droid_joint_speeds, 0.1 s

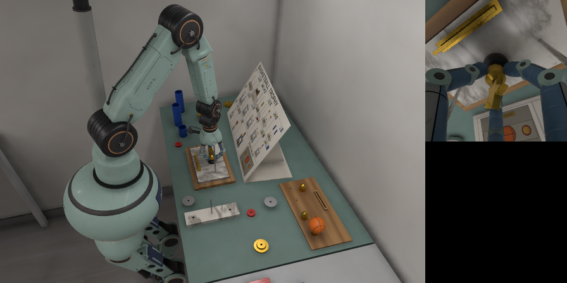R joints -24 35 130 -17 9 14, 311 155 59, 0 0 -100, 89 46 0, 25, tips 0 -21 145, 18 9 145, -17 10 145. Torso joints 291. Base. Camera 137 -813 1010, 14 73 -66, 97 -22 -4

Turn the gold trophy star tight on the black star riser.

[0.02, 0.01, 0.02, 0.02, -0.05, -1.89, 0.83, 0.000, 0.000, 0.000, 0.000, 0.000, 0.000, 0.000, 0.000, 0.000, 0.000, 0.000, 0.000, 0.00]
